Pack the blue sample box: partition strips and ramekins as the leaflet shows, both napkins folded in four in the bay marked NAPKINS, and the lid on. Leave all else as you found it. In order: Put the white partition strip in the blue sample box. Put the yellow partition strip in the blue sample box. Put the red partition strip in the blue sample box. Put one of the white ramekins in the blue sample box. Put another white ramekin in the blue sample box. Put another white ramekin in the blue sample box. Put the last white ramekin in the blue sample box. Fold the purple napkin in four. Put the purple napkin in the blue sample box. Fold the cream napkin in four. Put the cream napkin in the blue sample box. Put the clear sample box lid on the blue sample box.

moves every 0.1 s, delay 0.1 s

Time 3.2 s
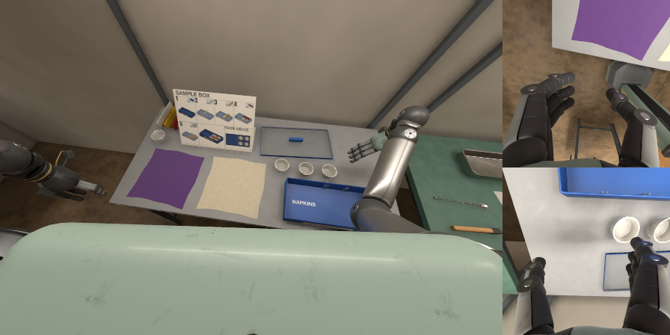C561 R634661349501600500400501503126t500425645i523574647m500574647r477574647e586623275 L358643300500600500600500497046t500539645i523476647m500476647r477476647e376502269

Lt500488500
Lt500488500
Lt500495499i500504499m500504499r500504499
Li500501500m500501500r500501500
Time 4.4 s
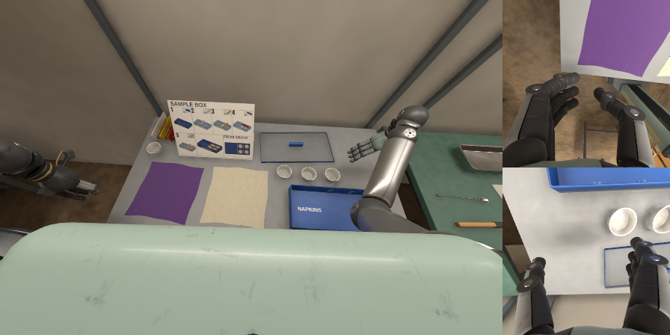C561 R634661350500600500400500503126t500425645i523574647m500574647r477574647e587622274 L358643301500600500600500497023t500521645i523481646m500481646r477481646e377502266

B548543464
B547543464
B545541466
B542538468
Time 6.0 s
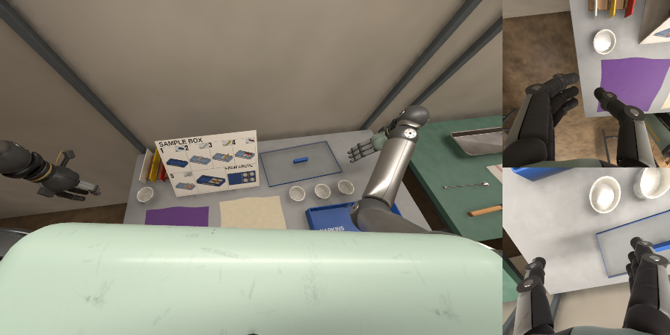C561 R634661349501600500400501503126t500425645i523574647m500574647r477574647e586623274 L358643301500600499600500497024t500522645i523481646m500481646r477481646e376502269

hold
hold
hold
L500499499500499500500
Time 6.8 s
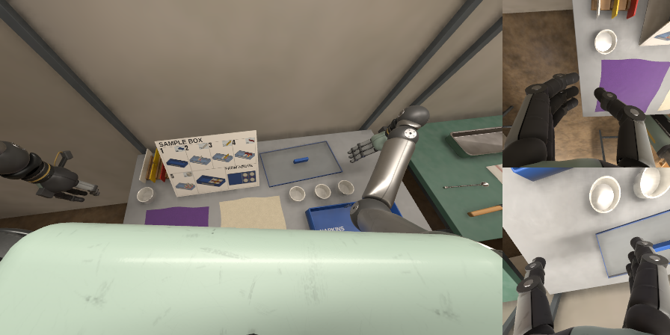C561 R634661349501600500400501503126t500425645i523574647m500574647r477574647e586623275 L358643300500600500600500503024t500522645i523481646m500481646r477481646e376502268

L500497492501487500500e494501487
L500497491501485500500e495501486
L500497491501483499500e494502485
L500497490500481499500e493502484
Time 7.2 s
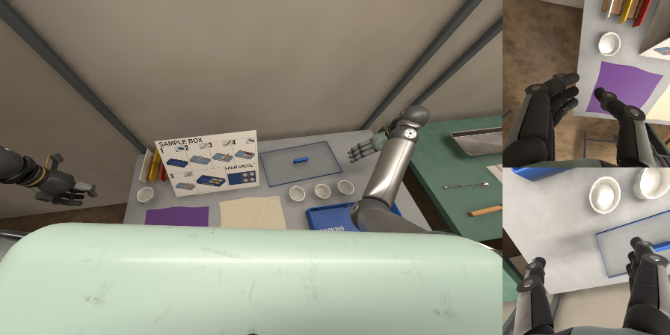C561 R634661349500600500400500503126t500425645i523574647m500574647r477574647e586623275 L357642297500600501597499524024t500522645i523481646m500481646r477481646e374502263

L502497489500478499500e493503482
L503498489500476498500e492505480
L506500489501475498500e492506479
L507501488500474497500e491508478
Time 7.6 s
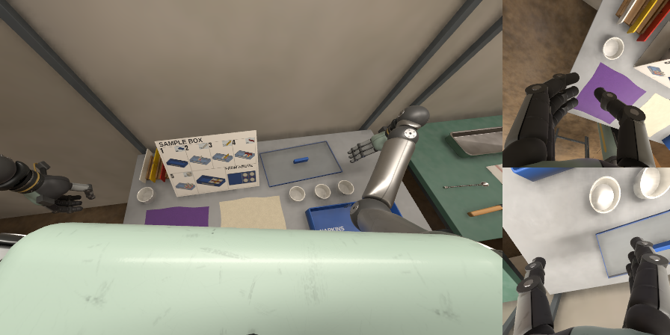C561 R634661349500600500400500503126t500425645i523574647m500574647r477574647e586623275 L358641293502600502584497555024t500522645i523480646m500481646r477481646e371503254

L510502488499472496500e491510478
L513503489499471496500e491513477
L515504490499471496500e490516476
L518505492498470495500e490517478
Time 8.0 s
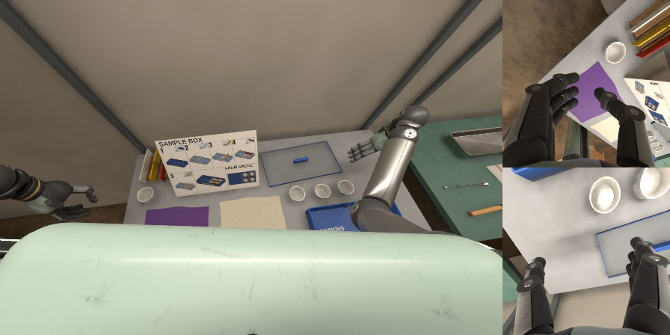C561 R634661349500600500400500503126t500425645i523574647m500574647r477574647e586622275 L363643288507600503553494584024t500522645i523480646m500481646r477481646e367507244

L521505493498471494500e491519481
L523506494497470494500e491521482
L525505496496470494500e491523484
L528505498495471493500e491525486
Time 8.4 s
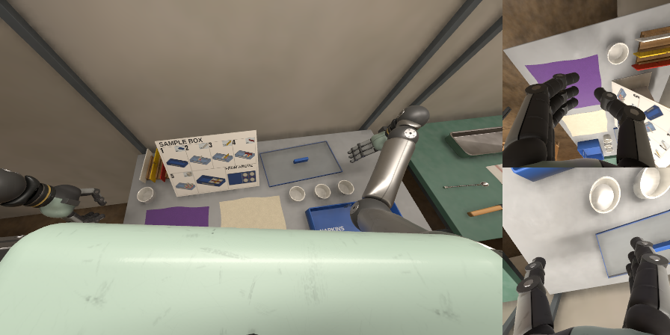C561 R634661349500600500400500503126t500425645i523574647m500574647r477574647e586623275 L372646286514599504511495599024t500522645i523480646m500480646r477480646e363515235

L529505500495471493500e492526488
L530504501494472494500e493526491
L530502503494474494500e494526495
L531501504493475495500e494527499
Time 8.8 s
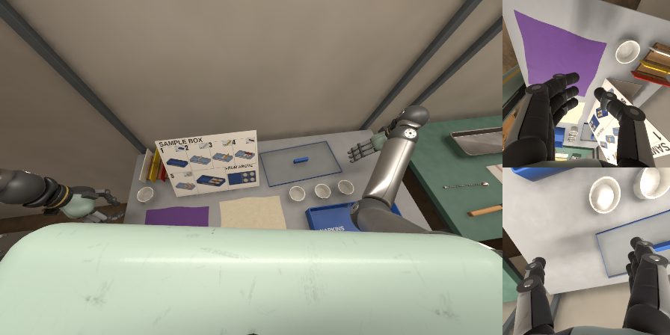C561 R634661349500600500400500503126t500425645i523574647m500574647r477574647e586622275 L385648287522598503469504595024t500522645i523480646m500480646r477480646e360525230

L530500505493475495500e495526502
L530498505492476496500e495526504
L528496506492478497500e495523506
L526496506493480497500e497523508
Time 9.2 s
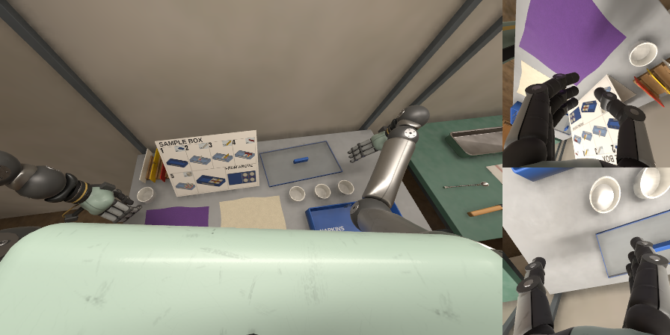C561 R634661350501600500400501503126t500425645i523574647m500574647r477574647e586623275 L398648290527596501438517577024t500522645i523480646m500480646r477480646e357536229

L524495507493480498500e497520510
L522493507493481499500e498517513
L520492506493482501500e497515514
L518491506494483501500e498514514
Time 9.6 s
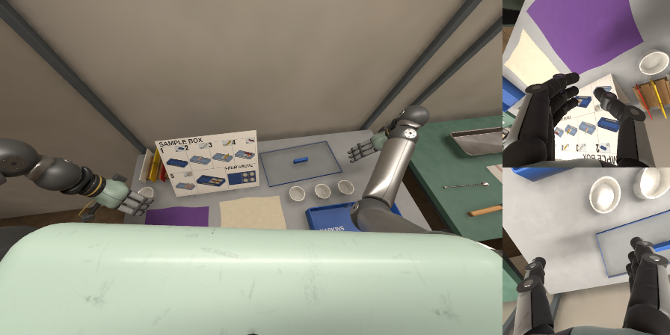C561 R634661349501600500400501503126t500425645i523574647m500574647r477574647e586623275 L408645293529596499419525553024t500522645i523480646m500480646r477480646e356544233

L515491506495484502500e499512515
L512491506495484503500e500509517
L510491505496486503500e500507517
L508490505497487503500e500505515
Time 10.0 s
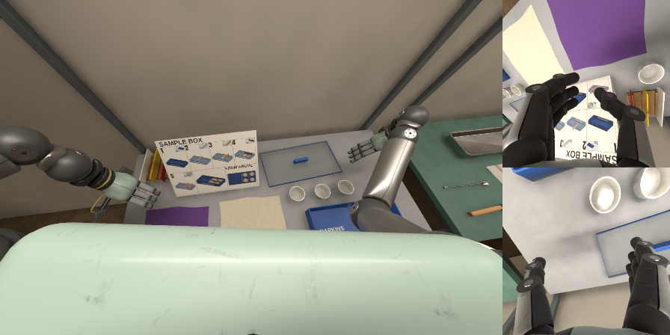C561 R634661349501600500400501503126t500425645i523574647m500574647r477574647e586623275 L414642296525597498408525530024t500522645i523480646m500480646r477480646e356549238

L506491505497487504500e500502515
L505491504498488504500e502501515
L503491504498489504500e501501514
L502492504499490504500
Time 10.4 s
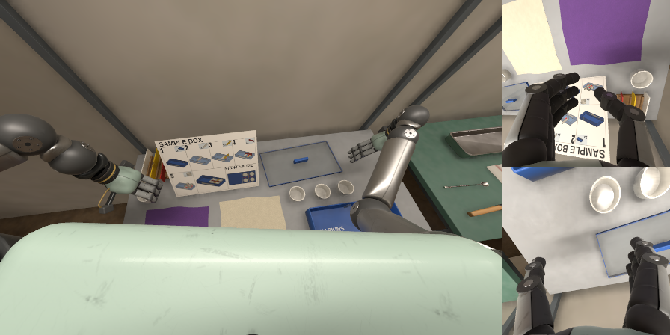C561 R634661349501600500400501503126t500425645i523574647m500574647r477574647e586623275 L416638298520598499403520512024t500522645i523480646m500480646r477480646e356550244

L501493503499491503500
L500493503500493503500
L500493502500494503500
L500494501500495502500
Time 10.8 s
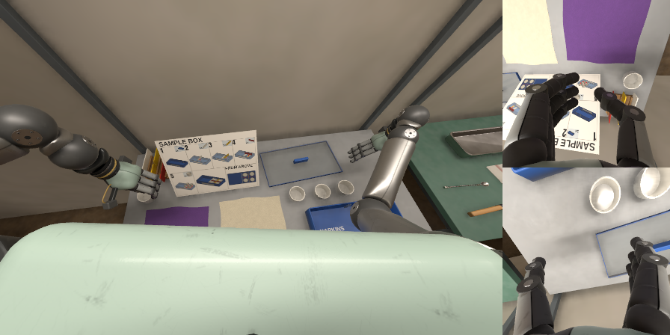C561 R634661349500600500400501503126t500425645i523574647m500574647r477574647e586623275 L416635300515599500401515499024t500522645i523480646m500480646r477480646e356550248

L500496501500495502500
L500497501
L500498500500499501500
hold
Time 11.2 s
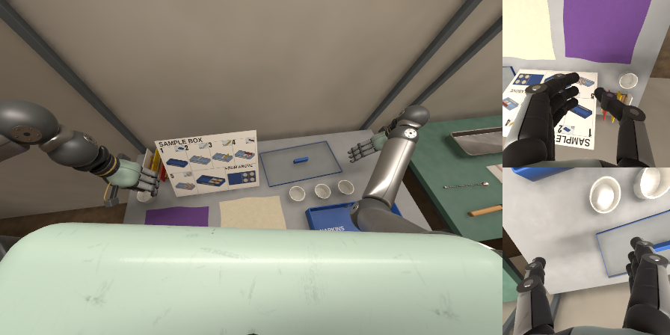C561 R634661349500600500400501503126t500425645i523574647m500574647r477574647e586623275 L415633301513599501401513494024t500522645i523480646m500480646r477480646e356550249

hold
L493505505
L485511512
L475518521
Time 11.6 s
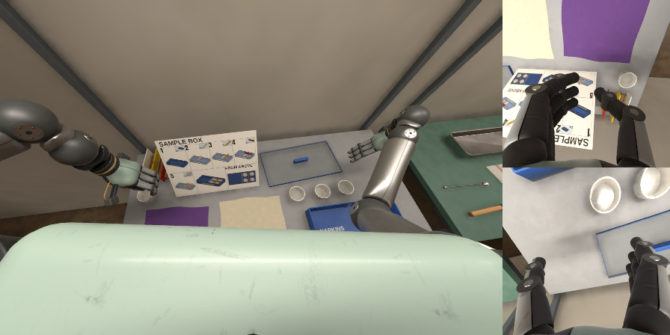C561 R634661349500600500400500503126t500425645i523574647m500574647r477574647e586623275 L413635303512599501401512493024t500522645i523480646m500480646r477480646e356550250

L468523528
L465526531
L464527531
L464527531501499500500
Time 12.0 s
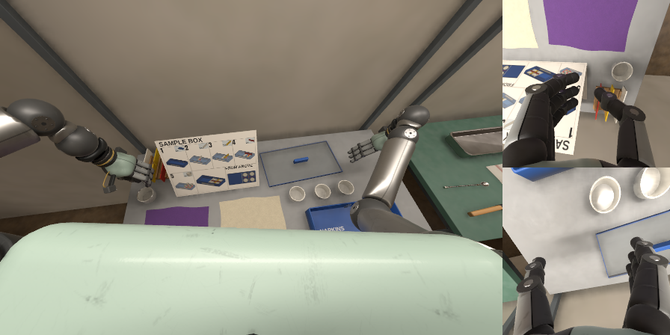C561 R634661349501600500400501503126t500425645i523574647m500574647r477574647e586623275 L400645315513599500401513493024t500522645i523480646m500480646r477480646e357551253

L465526530
L465525530
L465526531
L465526531
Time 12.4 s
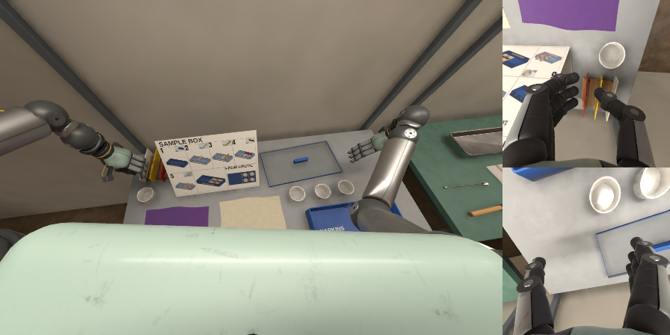C561 R634661349501600500400501503126t500425645i523574647m500574647r477574647e586623275 L384657329513599501401513493024t500522645i523480646m500480646r477480646e359554262

L465526530e513509534
L466525529
L469522528
L477517520
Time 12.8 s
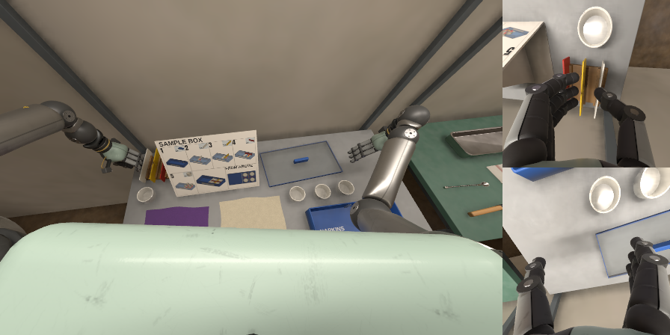C561 R634661349501600500400501503126t500425645i523574647m500574647r477574647e586623274 L369669343513599501401513493024t500522645i523480646m500480646r477480646e365558275

L486510512
L493504504
hold
hold
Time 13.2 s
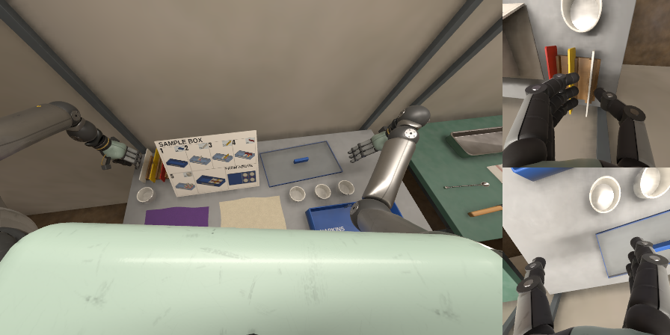C561 R634661349501600500400501503126t500425645i523574647m500574647r477574647e586623274 L363673347512599501401513493024t500522645i523480646m500480646r477480646e370562284

hold
L501510500
L500522500
L500529500
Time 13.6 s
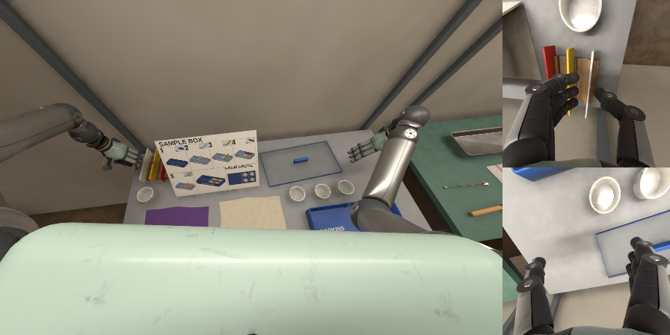C561 R634661349501600500400501503126t500425645i523574647m500574647r477574647e586623275 L363676348512599501401512493024t500522645i523480646m500480646r477480646e370563285

L501529500
L501524499
L501517498500499500500
L500514498
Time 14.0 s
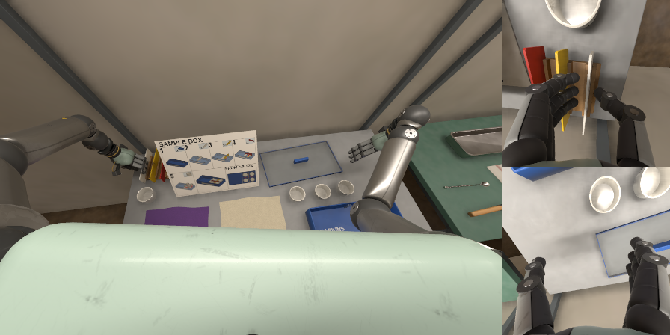C561 R634661349501600500400501503126t500425645i523574647m500574647r477574647e586623274 L363688348512599501401512493024t500522645i523480646m500480646r477480646e375571288

L501513498
L501508499
hold
hold
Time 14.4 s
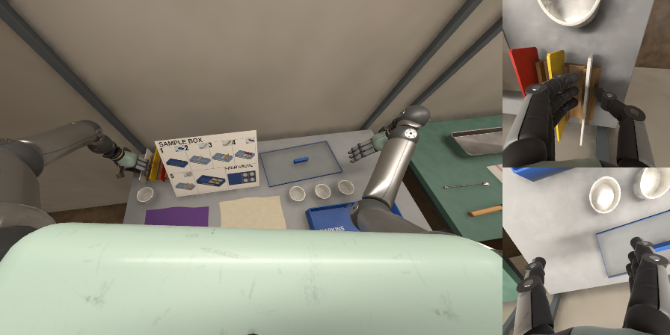C561 R634661349501600500400501503126t500425645i523574647m500574647r477574647e586623274 L363693348512599501401512492024t500522645i523480646m500480646r477480646e378575291

hold
hold
hold
L500498499
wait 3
Lt500496500i500503500m500503500r500503500
Lt500495500i500505500m500505500r500505500
Lt500495500
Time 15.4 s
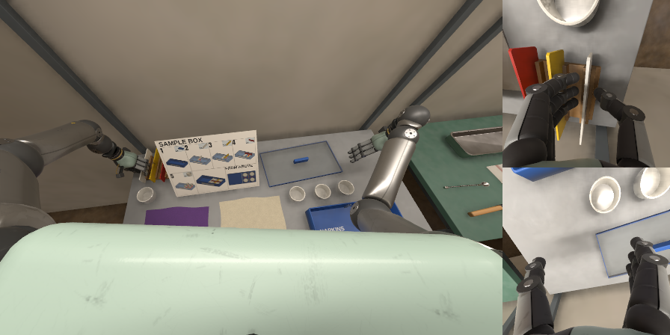C561 R634661349501600500400501503126t500425645i523574647m500574647r477574647e586623274 L363693348512599501401512492021t500520645i523482647m500482647r477482647e378575291

Lt500495500i500505500m500505500r500505500
Lt500495500i500505500m500505500r500505500
Lt500495500i500505500m500505500r500505500
Lt500495500i500505500m500505500r500505500
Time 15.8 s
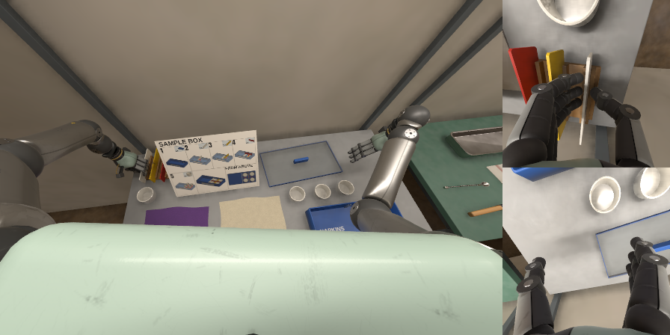C561 R634661349501600500400501503126t500425645i523574647m500574647r477574647e586623274 L363693348512599501401512492009t500514645i523488647m500488647r477488647e378575291

Lt500495500i500505500m500505500r500505500
Lt500495500i500505500m500505500r500505500
Lt500499500i500502500m500502500r500503500
Lt500488494i500506497m500506497r500506497
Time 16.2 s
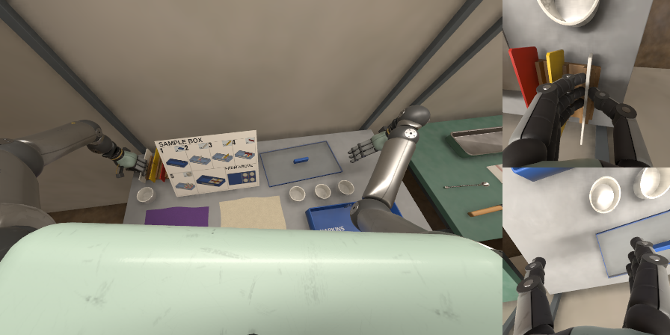C561 R634661349501600500400501503126t500425645i523574647m500574647r477574647e586623274 L363693348512599501401512492001t500511646i523492647m500492647r477492647e378575291

Lt500476486i500512494m500512494r500512494
Lt500468478i500516491m500516491r500517491
Lt500470480
L501493499t500470480i500516492m500517492r500517491
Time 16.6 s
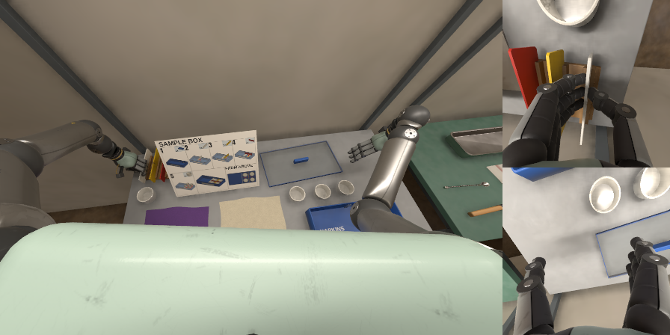C561 R634661349501600500400501503126t500425645i523574647m500574647r477574647e586623274 L363693348512599501401512492000t500509644i523493646m500493646r477493646e378575291

L501484499
L501475499
L501467499
L505463493500499500500
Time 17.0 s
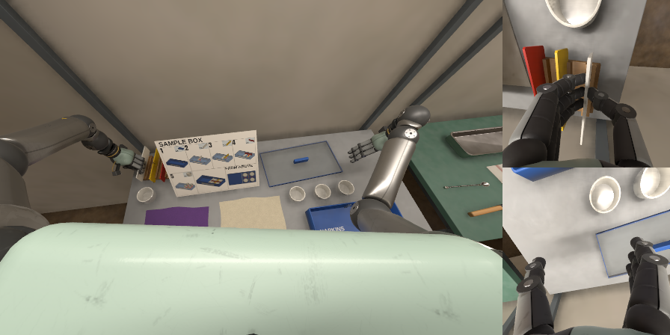C561 R634661349501600500400501503126t500425645i523574647m500574647r477574647e586623274 L363685348512599501401512492000t500509644i523493646m500493646r477493646e375571288

L512462485500497500500
L520470474500494500500
L528485464500492500500e480486465
L533495457500491500500e483489464
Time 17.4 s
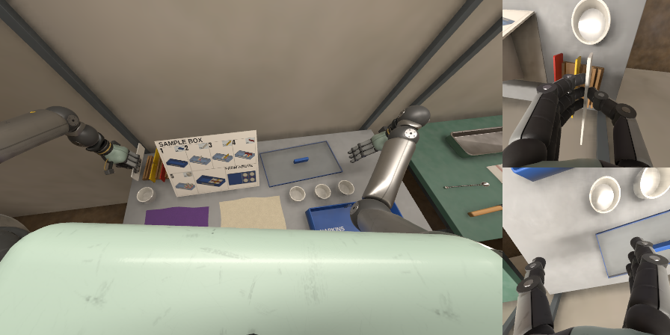C561 R634661349500600500400501503126t500425645i523574647m500574647r477574647e586623274 L369672340512599502402512486000t500509644i523493646m500493646r477493646e366562277

L535498456500490500500e487492467
L535499456500489499500
L534499457500490499500
L534499456500490499500
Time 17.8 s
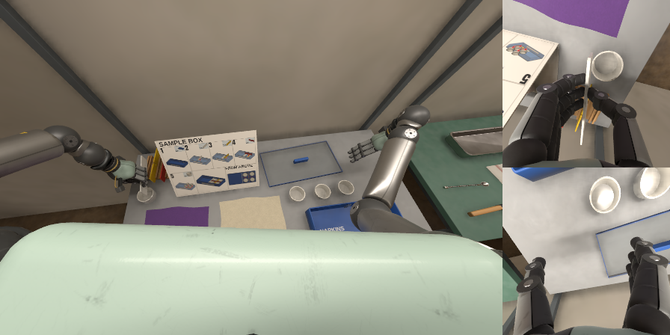C561 R634661349501600500400501503126t500425645i523574647m500574647r477574647e586623275 L383672321511599504405512470000t500509644i523493646m500493646r477493646e359557261

L534499458500490499500
L536499460500492500500
L539499462500496500500
L543499470
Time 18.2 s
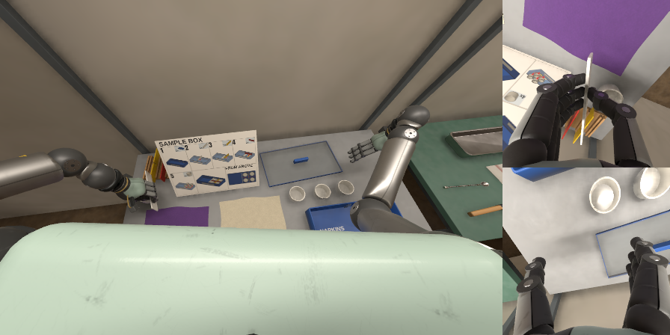C561 R634661349501600500400501503126t500425645i523574647m500574647r477574647e586623275 L398672304510599506410512458000t500509644i523493646m500493646r477493646e357555251

L549499481499500499500
L553500492
L553500502e512518543
L554499505e518519550
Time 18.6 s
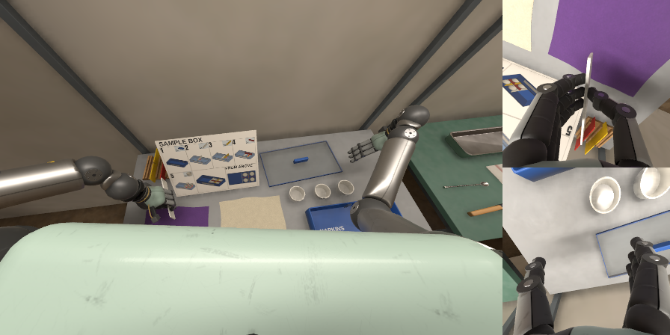C561 R634661350501600500400501503126t500425645i523574647m500574647r477574647e586623275 L420672298511599505410512458000t500509644i523493646m500493646r477493646e358559257

L553498506e522519551
L555499505
L554499505
L553499505
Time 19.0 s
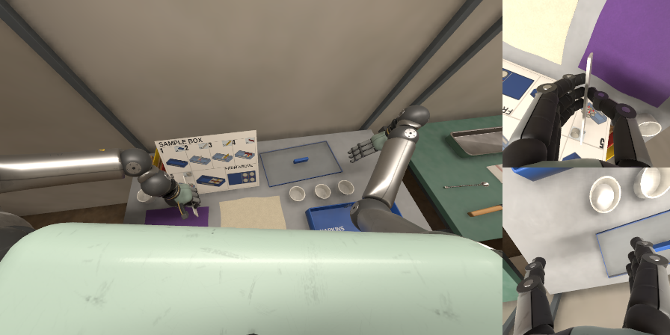C561 R634661349501600500400501503126t500425645i523574647m500574647r477574647e586623275 L443672300511599505410512458000t500509644i523493646m500493646r477493646e367567278

L554499506
L553499506e549514547
L553499506
L554498506
